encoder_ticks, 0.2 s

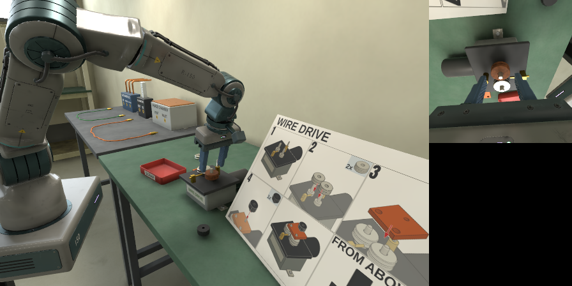R joints 53 45 68 101 -26 66 -93, 531 1 969, -12 27 -95, -91 -41 0, 52. Torso joints 486. Camera 419 -656 1256, 17 93 -32, 98 -19 -2
2649,2555,2822,3202,1749,2798,993,52,486

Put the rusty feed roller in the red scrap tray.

2640,2570,2804,3215,1733,2771,997,52,486
